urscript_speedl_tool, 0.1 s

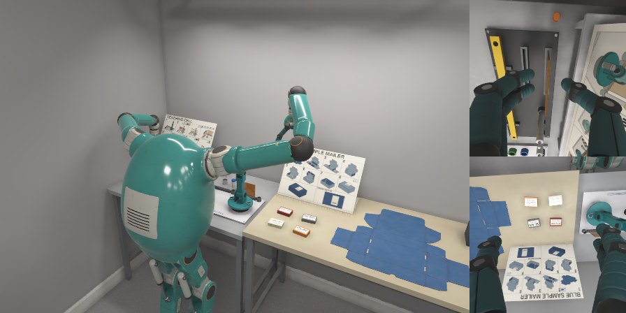R 258 536 1346, -1 100 0, -87 -1 49, 126, tips 0 -75 146, 12 74 147, -12 74 147. L -513 859 2010, 0 100 0, 50 0 87, 37, tips 0 28 145, 12 -26 147, -12 -26 147. Base. Camera 985, 0 40 92, 100 -1 0

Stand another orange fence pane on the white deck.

speedl(in_tool([0.000, 0.000, 0.000, 0.00, 0.00, 0.00]), a=5) # right
rq_move(0) # right
set_thumb([0.000, 0.000, 0.000]) # right
set_index([0.000, 0.000, 0.000]) # right
set_middle([0.000, 0.000, 0.000]) # right
speedl(in_tool([0.000, -0.001, 0.073, 0.00, 0.00, 0.00]), a=5) # left
rq_move(193) # left
set_thumb([0.000, -0.051, 0.000]) # left
set_index([0.000, 0.057, 0.001]) # left
set_middle([0.000, 0.067, 0.001]) # left
set_base([0.000, 0.000, 0.00])
